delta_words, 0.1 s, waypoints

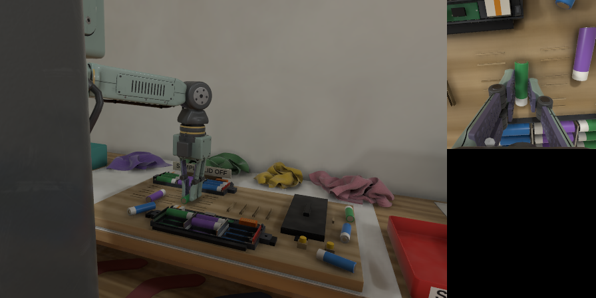R -72 269 750, 0 100 0, -91 0 42, 17. Base. Camera 316, 1 20 98, 100 -5 0

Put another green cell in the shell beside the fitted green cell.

R up 15 near 1 ccw 1 close 7 B500500500
